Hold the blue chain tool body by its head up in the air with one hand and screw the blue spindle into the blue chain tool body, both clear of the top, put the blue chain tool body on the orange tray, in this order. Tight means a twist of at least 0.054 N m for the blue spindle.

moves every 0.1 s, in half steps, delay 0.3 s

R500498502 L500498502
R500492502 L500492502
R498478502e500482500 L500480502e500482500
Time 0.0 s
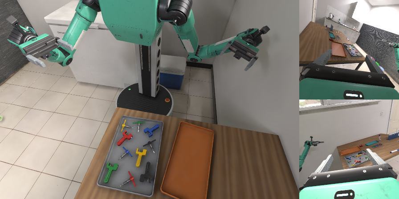C550 R414578370585507448448500415110e355640463 L586600389434507425426476563110e577653488

R499464504e500464502 L498464502e498464500
R501454504e500456500 L499454504e500456500
R501454504e500458498 L501454504e502458500
R500462502e500462500 L500460502e498460500
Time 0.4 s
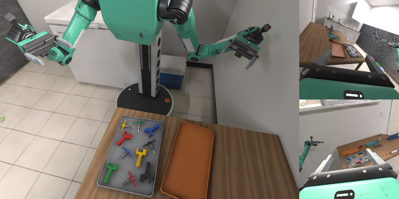C550 R414575370585507448448500415110e354638463 L586597389434507425426476563110e578651488

R500476502e503472504 L500476502e494472501
hold
R498498502
hold
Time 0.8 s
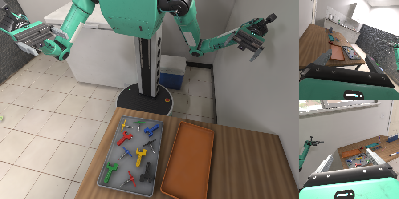C550 R414566370585507448448500415110e354629463 L586588389434507425426476563110e578642488

hold
hold
R505506495493504509460 L485504492502500498460
R512518486485506521460 L467512481505500493460
R518530477478510536460 L448520466508500489460
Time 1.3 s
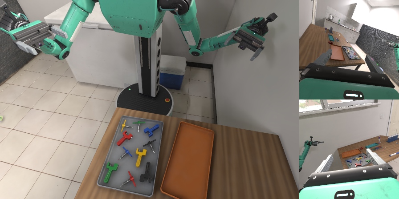C550 R414566370585507448448500415110e355627463 L586587389434507425426476563110e577640488

R523538470473512547460 L432528456510500484460
R527544465471512555460 L423532452511502482460
R526548463470510562460 L419534449513502482460
R526548463472506563469 L418534447513500482460
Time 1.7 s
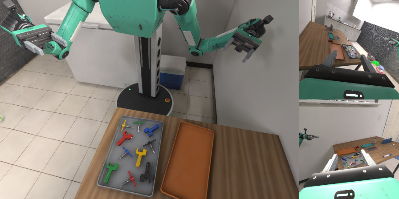C550 R417570366581514443445483418070e354626463 L579590385435514425425477562070e577641487

R526548463476504563500 L418536447513500482463
R526548463480502564500 L419534449513502482500
R527548465482500566500 L417534449511502482500e531498432
R525546466485496567500 L419534449511502482500e527498420
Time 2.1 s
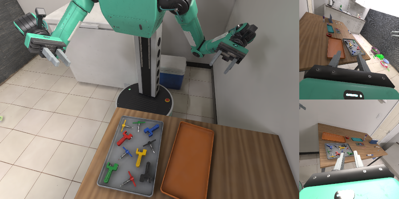C550 R423580357565533432457442431029e352622458 L561598372437529428423482561042e582640483

R525546466487494567500 L419532449513502482500e529494408
R525544466491492568500 L419534449513502482500e526490396
R523546468497490567500 L419534449513504482500e516490390
R523544468501488567500 L419534449513504482500
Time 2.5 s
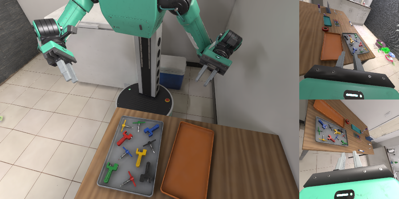C550 R429591349544551426494419441024e353615448 L543607360441544433421487560027e589639469

R523544468503486566500e536454437 L419534449513502482500
R521540470506486564500e541456439 L419532449513502482500
R520536474507486556500 L421532448515504483500
R515526481507490541500 L421532448515504483500
